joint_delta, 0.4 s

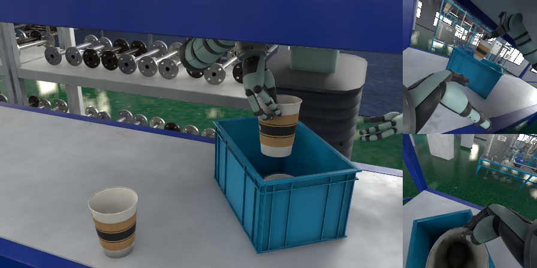R joints 66 18 -26 87 72 -109 102, 601 9 908, -15 48 -86, 96 -12 -24, 0, tips 11 31 104, 19 37 104, 3 43 104. L joints -13 72 -31 127 9 16 96, 290 180 782, -5 -94 -33, -100 5 0, 81, tips 13 10 103, 18 -89 104, 3 -89 105. Torso joints 181. Camera 1311 151 1187, -84 -35 -41, -38 92 0

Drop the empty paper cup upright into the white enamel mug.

R532453449396436557426500t510517494i497492496m501495497 L500500500501500499500500m500500500
